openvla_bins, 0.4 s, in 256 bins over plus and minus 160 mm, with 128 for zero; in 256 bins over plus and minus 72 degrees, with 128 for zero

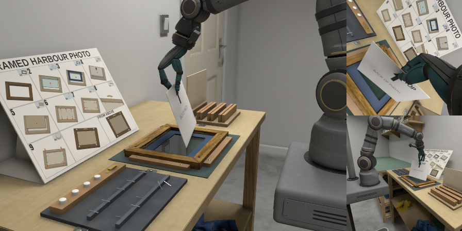R 6 -76 943, 26 94 23, -95 21 24, 0, tips 13 36 103, 18 44 105, 4 44 104. Base. Camera 352, 0 -96 -27

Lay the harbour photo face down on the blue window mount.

125 132 121 127 126 125 0 128 128 128 128 128 128 128 128 128 128 128 128
